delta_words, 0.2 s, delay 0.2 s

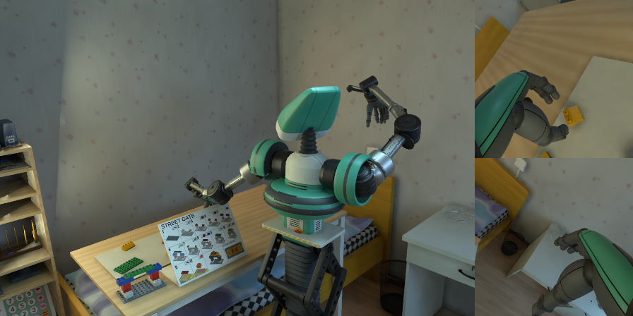R 639 369 1806, 0 100 0, 70 0 72, 96, tips 15 -12 123, 21 106 124, 4 106 125, -13 107 122, -28 104 102. L -175 891 1967, 2 100 -1, -99 2 -16, 44, tips 15 -17 125, 23 -76 126, 6 -76 125, -10 -40 66, -21 -39 60. Base. Camera 971, -1 27 96, 100 4 0

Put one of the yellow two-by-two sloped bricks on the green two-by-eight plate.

R right 0 L right 3 down 36 near 1 open 1t500500500i500501500m500499501r500500499l500500500 B500500500
